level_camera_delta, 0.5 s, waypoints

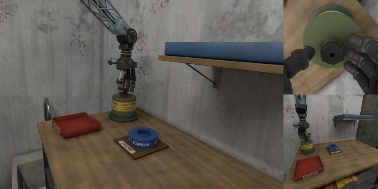R -84 209 962, -1 100 0, 28 0 96, 59, tips 0 -42 176, 30 39 178, 0 40 179, -30 39 178. Camera 379, 2 24 97, 100 -6 0

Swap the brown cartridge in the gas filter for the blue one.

R499500501499610500500t500500500i500499500m500500500r500500500
